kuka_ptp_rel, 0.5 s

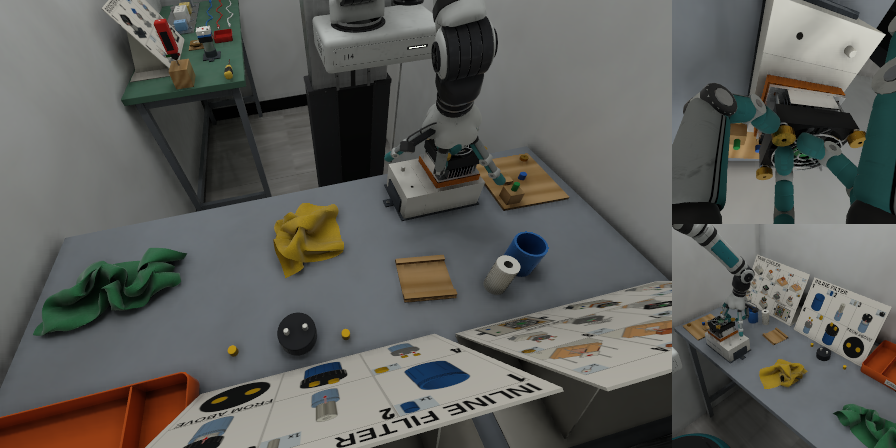R joints -3 29 112 16 52 -151, 500 80 149, -21 21 -96, -77 57 29, 23, tips 0 -20 132, 113 -37 129, 12 16 133, -11 16 133, -112 -36 130. Torso joints 774. Base. Camera 979 -234 578, -64 9 -76, 20 98 -6

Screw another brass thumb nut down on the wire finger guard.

PTP_REL {A1 -0.15, A2 -0.16, A3 0.10, A4 -0.26, A5 0.03, A6 -9.13}
GRIP(14.3)
SET_thumb({thumb_x 0.0, thumb_y 3.2, thumb_z -1.5})
SET_middle({middle_x -3.1, middle_y -3.6, middle_z -1.7})
SET_ring({ring_x 2.7, ring_y -3.6, ring_z -1.5})
